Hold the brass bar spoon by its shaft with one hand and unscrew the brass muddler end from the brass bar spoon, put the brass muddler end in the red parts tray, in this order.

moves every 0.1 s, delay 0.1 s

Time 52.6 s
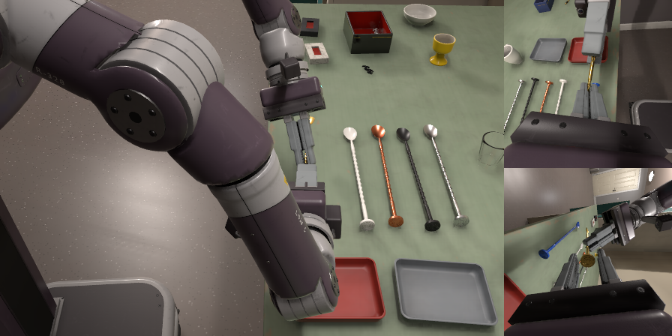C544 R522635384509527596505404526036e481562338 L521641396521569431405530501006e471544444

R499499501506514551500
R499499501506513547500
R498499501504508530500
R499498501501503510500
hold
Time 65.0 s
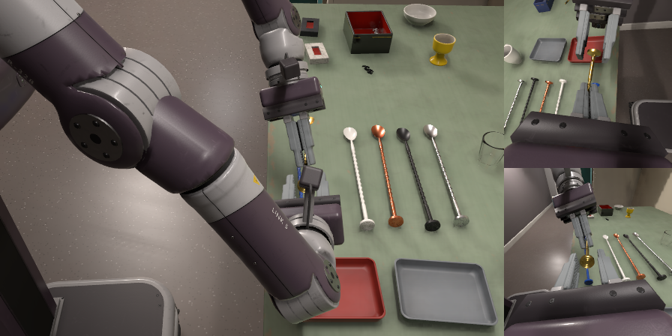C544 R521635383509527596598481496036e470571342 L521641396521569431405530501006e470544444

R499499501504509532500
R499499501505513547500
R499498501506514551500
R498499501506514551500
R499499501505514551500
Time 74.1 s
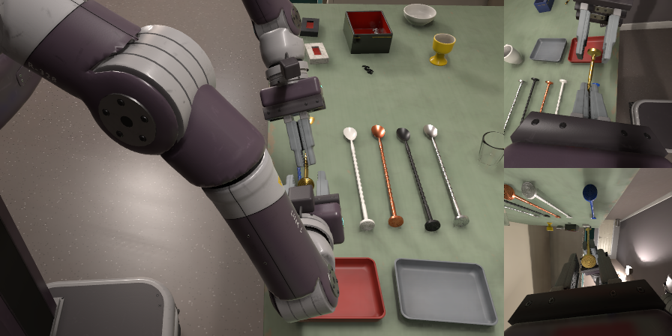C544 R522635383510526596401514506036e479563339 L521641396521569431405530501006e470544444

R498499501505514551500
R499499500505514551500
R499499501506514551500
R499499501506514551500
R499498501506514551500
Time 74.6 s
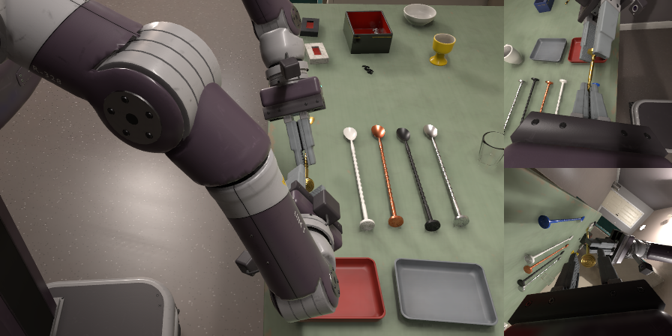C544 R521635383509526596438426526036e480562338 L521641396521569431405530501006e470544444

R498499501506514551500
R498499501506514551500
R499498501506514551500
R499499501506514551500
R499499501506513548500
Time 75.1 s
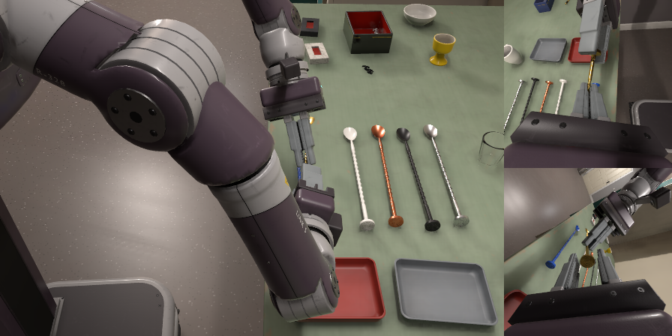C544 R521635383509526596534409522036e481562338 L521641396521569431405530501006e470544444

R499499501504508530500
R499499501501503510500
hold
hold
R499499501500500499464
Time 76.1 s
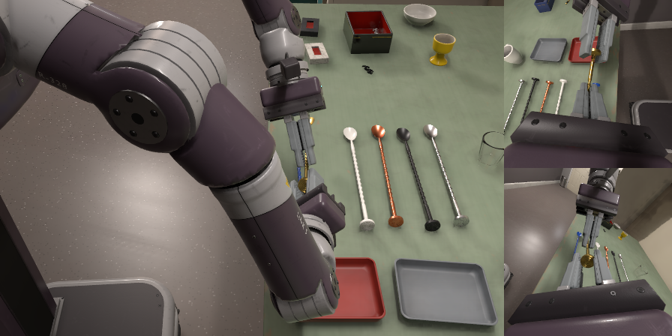C544 R521635383509526596572432512024e481562338 L521641396521569431405530501006e470544444

R499499501495487453500
R499499501494486449500
R499498501494487449500
R499498501494487449500
R499499501494486449500
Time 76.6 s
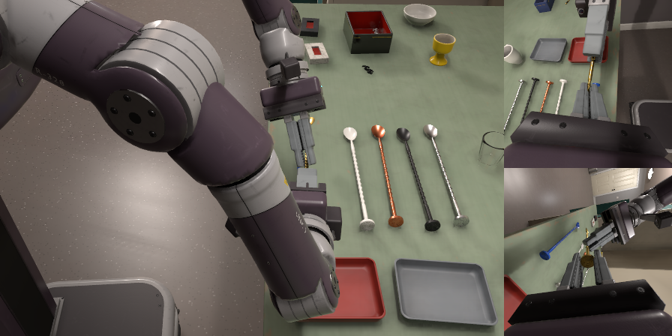C544 R521635383509526596489404527024e481562338 L521641396521569431405530501006e470544444

R499499501494486448500
R499499501494486449500
R499499501494486449500
R499499501494486449500
R499499501494487448500
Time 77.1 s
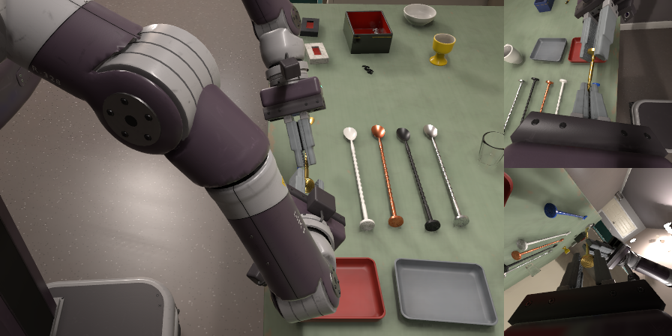C544 R521635383509526596410461519024e480563339 L521641396521569431405530501006e470544444

R499498501494487448500
R499499501494487449500
R500499501494486448500
R500499501494487449500
R500499501494487448500
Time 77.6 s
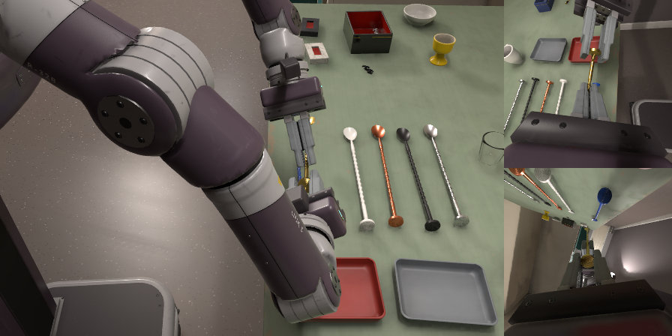C544 R521635383508526596417556492024e478564339 L521641396521569431405530501006e470544444

R499499501495487448500
R499498501495486448500
R499498501494486449500
R499499501495487449500
R500499501495487448500
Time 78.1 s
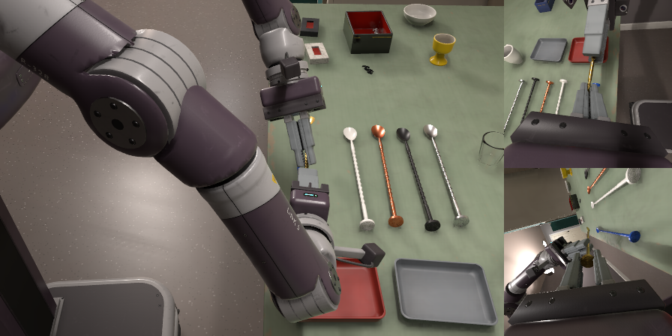C544 R521635383509527596504596473024e476565340 L521641396521569431405530501006e470544444

R500498501495486448500
R499498501494486448500
R499499501494486449500
R499499501494486449500
R499499501494486449500
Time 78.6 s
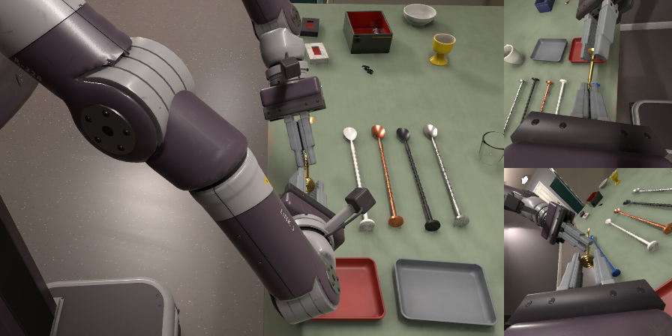C544 R521635383509526596587545480024e474567341 L521641396521569431405530501006e470544444

R499499501494486449500e492510504
R499499501496490460500
R499499501498496481500
hold
R500499501500500499500
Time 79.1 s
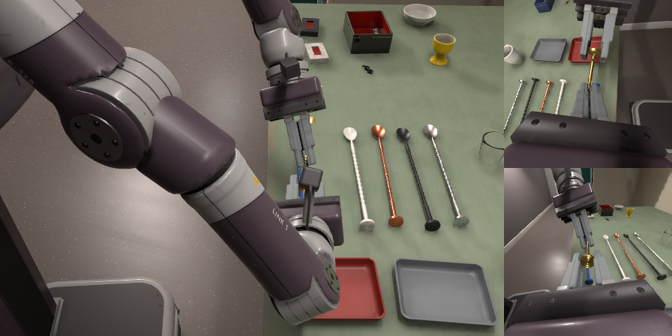C544 R521635383509526596598481496024e470571342 L521641396521569431405530501006e470544444

hold
R499498501
hold
hold
R499499501500501500512
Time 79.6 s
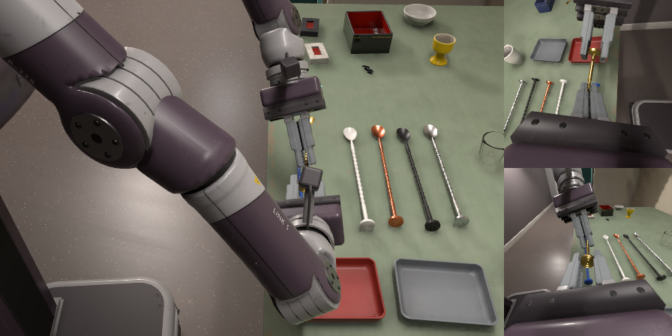C544 R521635383509527596598481496024e470571342 L521641396521569431405530501006e470544444

hold
hold
hold
R499499501502503512500
R499499501504509532500
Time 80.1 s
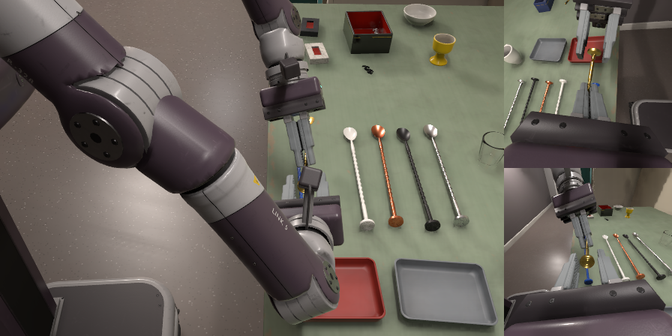C544 R521635383509526596598483495036e470570342 L521641396521569431405530501006e470544444

R499499501505513546500
R499498501506514551500
R498498501506514551500
R498499501506514551500
R499499501506514551500
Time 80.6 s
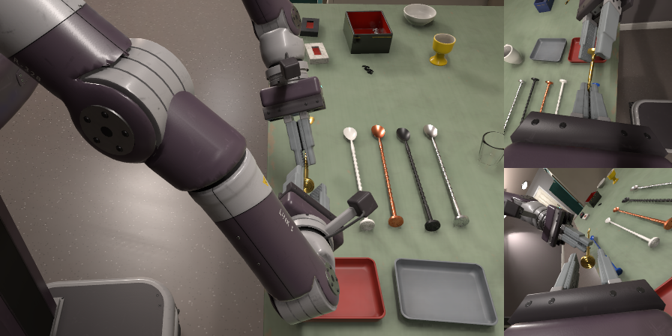C544 R521635383509526596571566475036e473568341 L521641396521569431405530501006e470544444

R499499501506514551500
R499499501505514551500
R499499501505513551500
R499498501506514551500
R499498501506514551500
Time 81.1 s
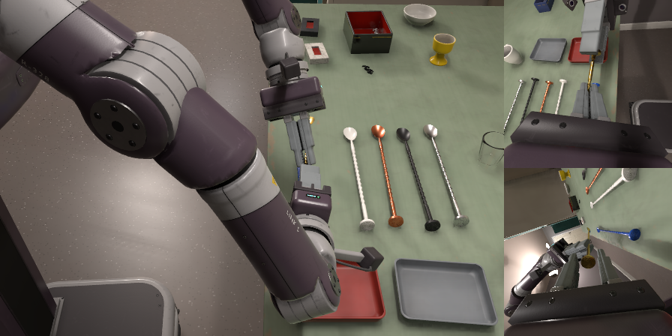C544 R522635383509526596477595476036e476565340 L521641396521569431405530501006e470544444

R498499501506514551500
R498499501506514551500
R499499501505514551500
R499499501505514551500
R499499501506514551500
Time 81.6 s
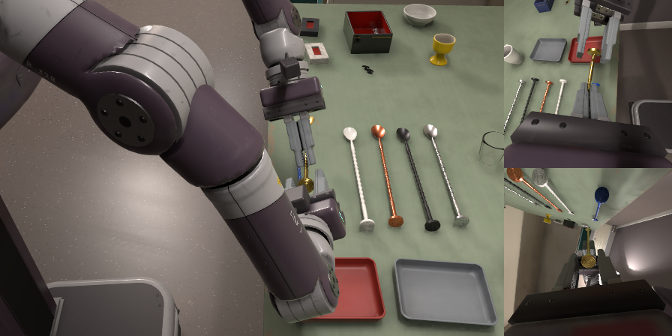C544 R521635383509527596405533500036e478564339 L521641396521569431405530501006e470544444

R499499501506514551500
R499498501506514551500
R499498501506514551500
R498499501506514551500
R498499501506514551500
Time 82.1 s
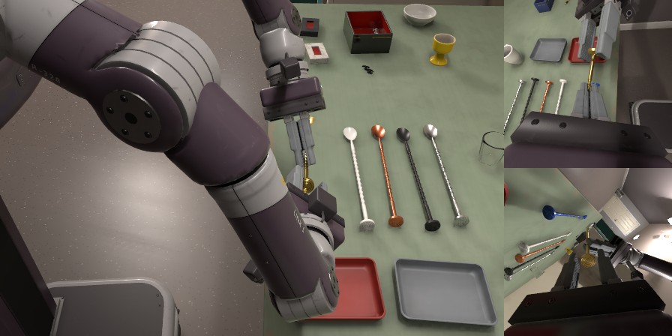C544 R522635383509527596424440524036e480562338 L521641396521569431405530501006e470544444

R499499501506514550500
R499499501506513551500
R499499501506514552500
R499499501506514551500
R499499501506514550500
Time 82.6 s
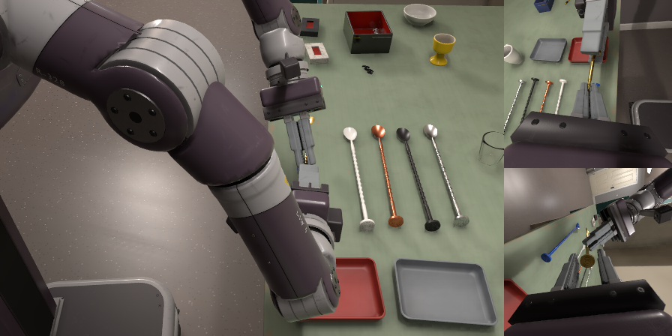C544 R521635383509527596515404525036e481562338 L521641396521569431405530501006e470544444

R499499501506514551500
R499498501505511540500
R498498501502505519500
hold
hold
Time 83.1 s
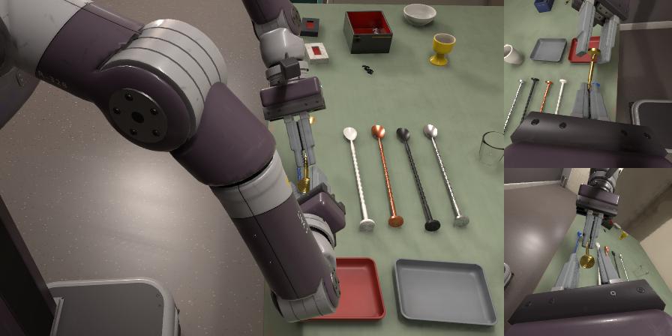C544 R521635383509526596574434512036e481562338 L521641396521569431405530501006e470544444

R499499501500500499464
hold
hold
hold
R499499501500499496500
R499499501498494478500
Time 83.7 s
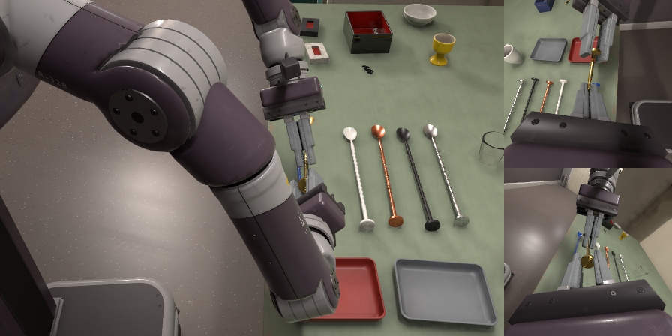C544 R521635383509526596574434512024e481562338 L521641396521569431405530501006e470544444

R499499501495489459500
R499498501494487450500
R500498501494487449500
R499499501494486449500
R499499501494486448500
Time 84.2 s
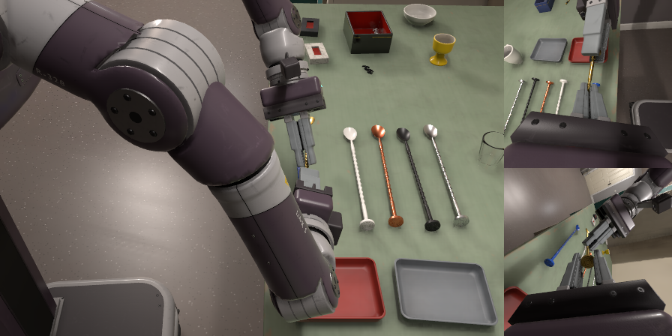C544 R521635383509527596509404526024e481562338 L521641396521569431405530501006e470544444

R499499501495486449500
R499498501495486449500
R499498501494486448500
R499498501494487449500
R499499501494486448500
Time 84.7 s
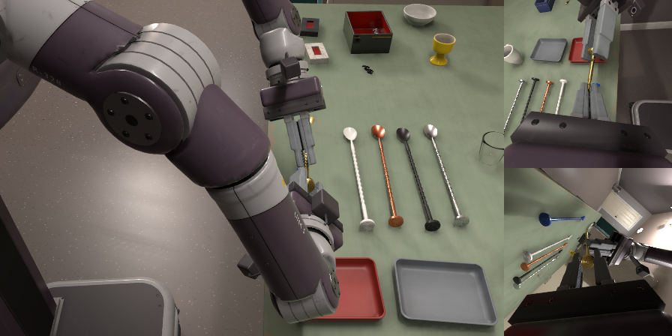C544 R521635383509526596420444523024e480563338 L521641396521569431405530501006e470544444

R499499501494486448500
R500499501494487448500
R500498501494487449500
R499498501494487449500
R499499501494487448500
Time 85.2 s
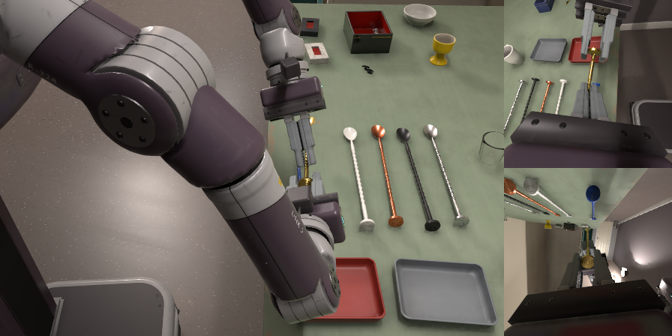C544 R521635383508527596408538498024e478564339 L521641396521569431405530501006e470544444

R499499501495486448500
R500498501495486449500
R500498501495487448500
R499499501495487448500
R499499501494486448500
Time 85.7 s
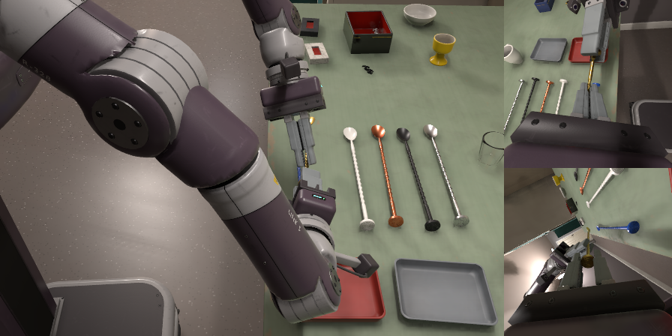C544 R522635383509527596483595475024e477565339 L521641396521569431405530501006e470544444

R499499501494486449500
R499499501494486449500
R499499501495486448500
R499499501494486448500
R499499501494486449500
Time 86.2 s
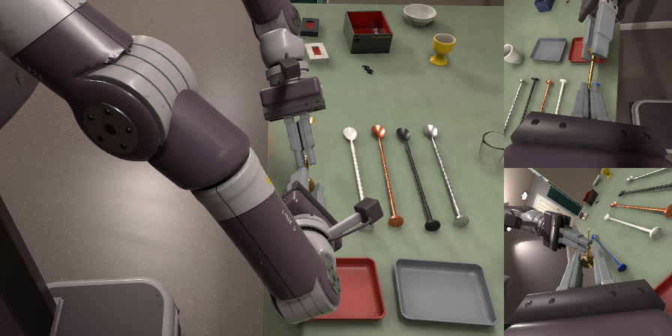C544 R521635383509526596575561476024e474567340 L521641396521569431405530501006e470544444

R499499501494486449500
R499499501495487452500
R499498499497492471500
R498498497499497490500
hold
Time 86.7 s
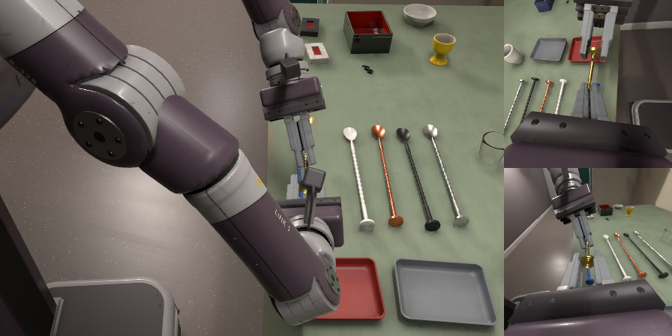C544 R521635383509526596598482496024e471570341 L521641396521569431405530501006e470544444

hold
hold
R498497492497502502500
R498496483494504504500
R499498479491506506500 L502501501502500501500
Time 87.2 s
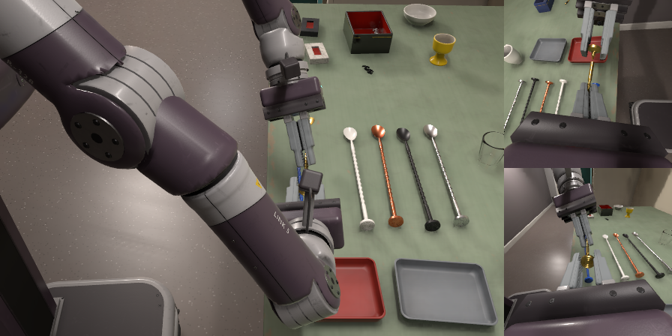C544 R521635381510528596598482495024e471568340 L521641396521569431405530501006e470544444

R502500478489507508500 L506504502503500502500
R504504478488509509500 L509506503504500503500
R506506480488509508500 L511508503505500503500
R508507480488510508500 L513510504506501503500
R508509480488510508500 L513511504507501504500
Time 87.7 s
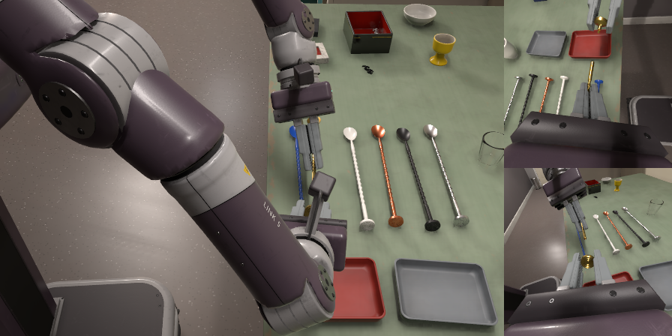C544 R524636368518547586598493483024e469559336 L525644397517574435403525504006e473547443

R508511482488510507500 L512513503507500504500
R509513482488511507500e499497503 L510513503507500503500e503511497
R508514484489512507500 L507513503506500503500
R506516486489512506500 L504512503505500503500
R505518489488512505500 L502511503504500502500
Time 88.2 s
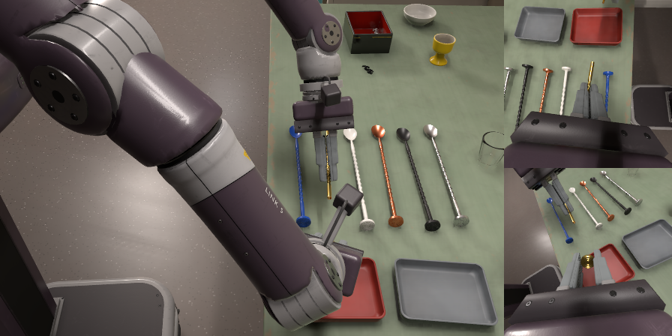C544 R529643358526567569593501463024e469555336 L532652398510583444402517507006e477556441

R503521492489512505500 L500510502503500501500
R501520495491510504500 L499508501
R500518497492508503500 L499505501
R499510499495505502500
L499500501
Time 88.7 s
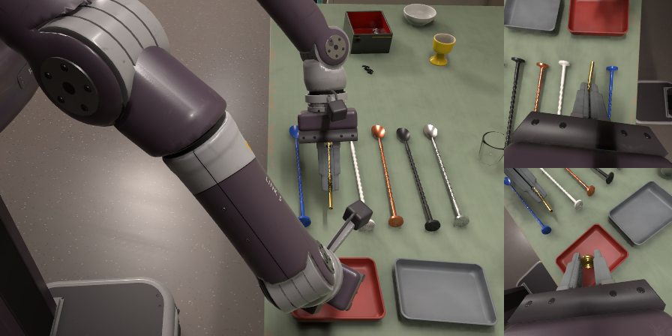C544 R532654353532580550584500445024e469556339 L533657398508585448401514508006e477563441

R498499501
hold
hold
hold
R500507502 L498506501500501500500
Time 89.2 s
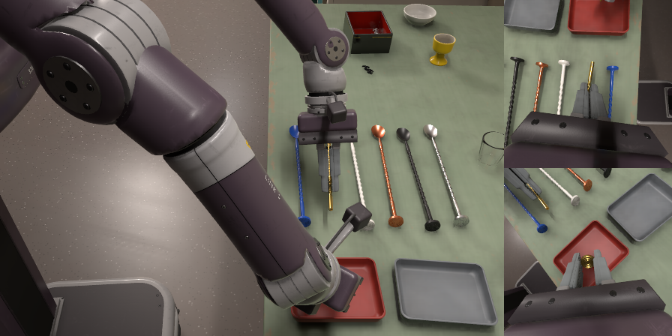C544 R531655353533581548583500444024e469556340 L533658398508585448401514508006e477563441

R500514503 L498514501
R500515502 L498515500
R500512501 L499512500
R499506501 L498506501
hold
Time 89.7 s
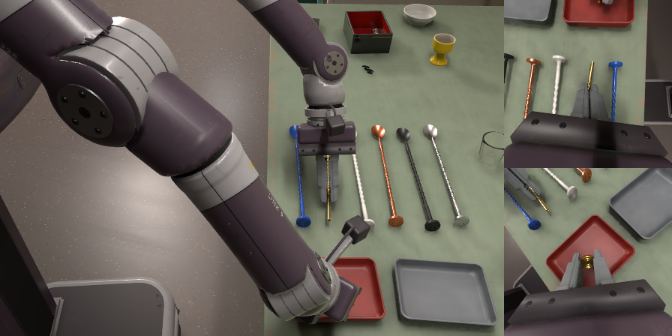C544 R532662354532581549583500444024e470562340 L533664398507585448401514509006e476571441

L498498501499500500500
L499498501
hold
R499499501500500500522 L498499501500500500510
L498499501
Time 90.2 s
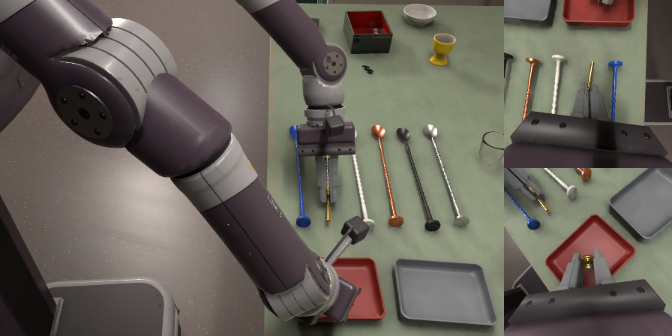C544 R532662354533581548583500444024e470563340 L533664398507585448401514509007e476572441

hold
hold
R498497501 L499497502
R498489499 L498490506
R497479498 L497481512
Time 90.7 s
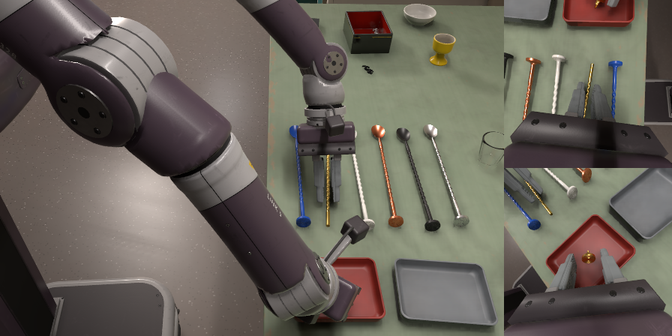C544 R532662354532581548583500444046e470562340 L533664399507585448401514509016e476571441

R495468495 L497472518
R493462493 L496466521
R492461491 L496465521
R491465490 L496468520
R492471491 L497473517
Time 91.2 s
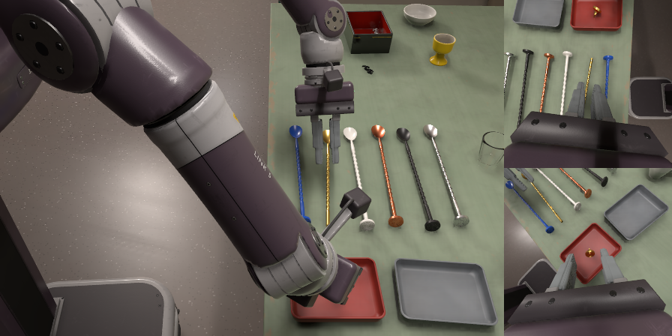C544 R529644349533581548583499444046e467547339 L531648408508585448401514509016e478553446

R494477493 L497479513
R496487496 L498487508
hold
hold
hold
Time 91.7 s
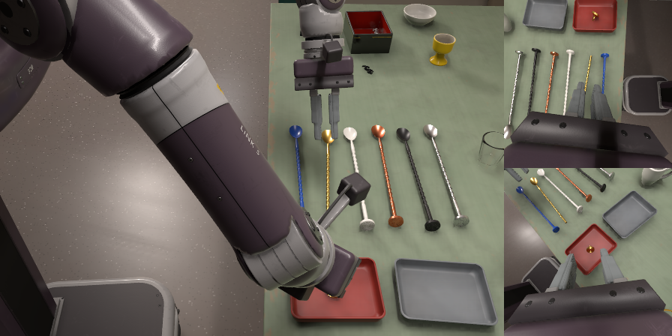C544 R527637346533581548583500444046e464539337 L531641413507585448401514509016e477544449

hold
hold
hold
hold
hold
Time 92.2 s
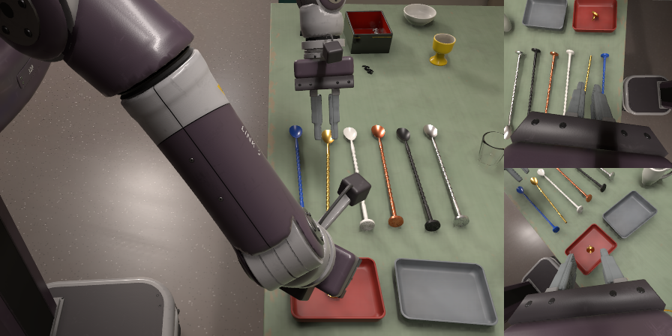C544 R527637347533581548583500444046e464539337 L531641413507585448401514509016e477544449

hold
hold
hold
hold
hold
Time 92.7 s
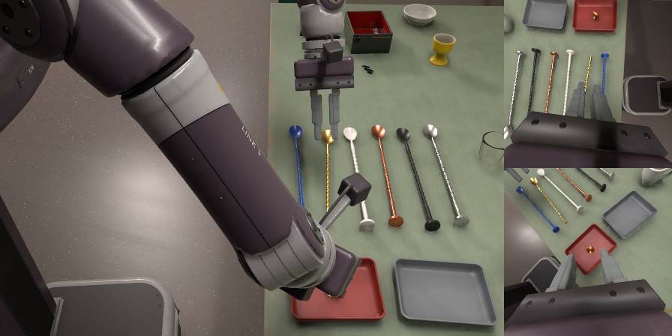C544 R527637346533581548583500444046e464539337 L531641413507585448401514509016e477544449

done
